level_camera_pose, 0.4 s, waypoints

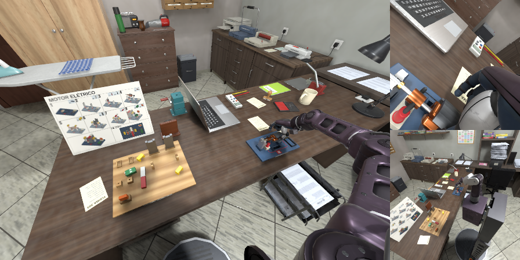R 411 523 479, -1 100 1, -35 -1 94, 31, tips 13 13 105, 12 77 105, 5 36 60, -9 34 52, -18 33 47. Base. Head -13 46. Camera 613, 0 72 70, 100 0 0
R603631370499600501465499594031t500500500i500500500m500500500r500500500l500500500 B500500500 E500500

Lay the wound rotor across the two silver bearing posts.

R603631369500600500464500593063t499468494m500501503r500500503l500499503
